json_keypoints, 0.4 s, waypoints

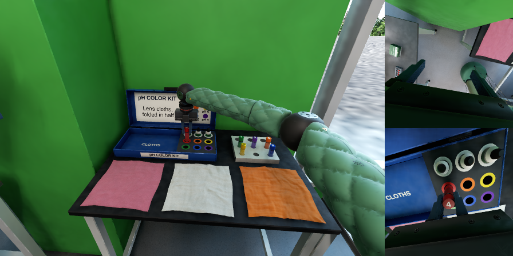R 956 102 909, 0 0 -100, 0 -100 0, 25. L 581 679 1159, 0 0 -100, 0 -100 0, 110. Base. Camera 153 14 1393, 86 6 -50, 8 -100 0
{"right": {"points": [955.7, 102.0, 1029.1, 956.3, 123.8, 909.0, 956.3, 79.3, 909.2]}, "left": {"points": [581.3, 679.2, 1279.3, 581.2, 614.1, 1159.4, 581.1, 744.1, 1159.3]}, "base": [0.0, 0.0, 0.000]}

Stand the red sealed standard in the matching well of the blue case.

{"right": {"points": [955.6, 101.8, 1018.3, 955.9, 123.1, 898.4, 956.0, 81.4, 898.3]}, "left": {"points": [581.5, 679.1, 1279.4, 581.3, 613.9, 1159.5, 581.2, 743.9, 1159.4]}}
